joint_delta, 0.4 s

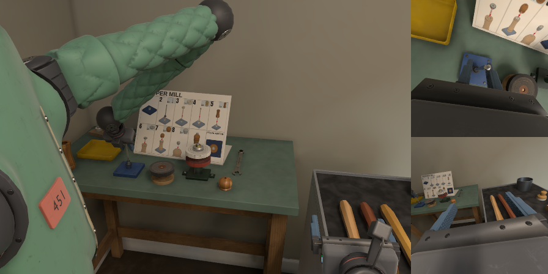R joints 10 14 -17 127 -113 55 -38, 649 16 290, 42 91 -7, 91 -41 8, 110. L joints 106 32 124 127 148 59 -119, 216 820 109, 22 52 -82, 92 -38 0, 30. Torso joints 833. Base. Camera 273 -435 721, 19 89 -42, 98 -21 -1

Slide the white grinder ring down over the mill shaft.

R499500500500501499499500 L529487463543478520496500 T501 B500500500
